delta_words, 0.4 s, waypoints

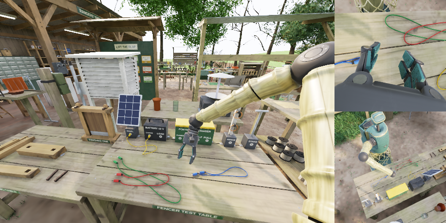R 112 547 481, -27 86 -44, -85 0 52, 61. Head -10 26. Camera 657, 0 44 90, 100 0 0

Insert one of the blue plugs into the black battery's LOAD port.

R right 40 down 10 near 12 tipnear 15 cw 24 tipleft 15 open 3 E501500
